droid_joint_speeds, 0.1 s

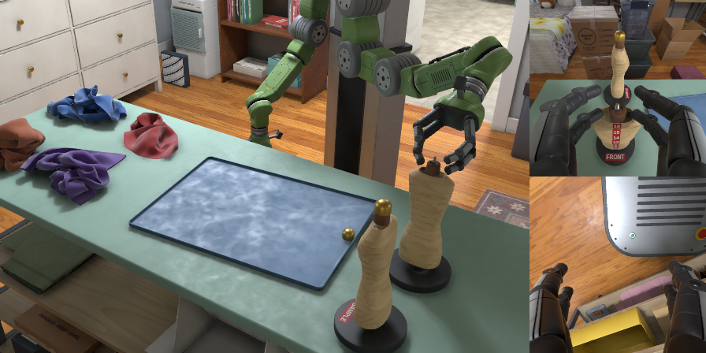R joints -8 -68 67 53 163 61 82, 179 -182 511, 0 0 -100, 0 100 0, 126, tips 18 -74 147, 18 74 147, -18 74 147, -18 -74 147. L joints 85 5 77 41 82 -103 74, 323 745 1059, 80 34 -50, 40 -92 0, 42, tips 18 29 147, 18 -29 147, -18 -28 147, -18 28 146. Torso joints 623. Base. Camera 1092 1442 1627, -42 -74 -52, -86 50 -1

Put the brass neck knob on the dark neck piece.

[0.01, 0.00, 0.00, 0.00, 0.00, 0.00, -0.01, 0.00, 0.000, 0.000, 0.000, 0.000, 0.000, 0.000, 0.000, 0.000, 0.000, 0.000, 0.000, 0.000, 0.27, -0.37, 0.44, 0.13, 0.41, -0.52, 0.22, 0.67, 0.000, 0.000, 0.000, 0.000, 0.000, 0.000, 0.000, 0.000, 0.000, 0.000, 0.000, 0.000, 0.000, 0.000, 0.000, 0.00]
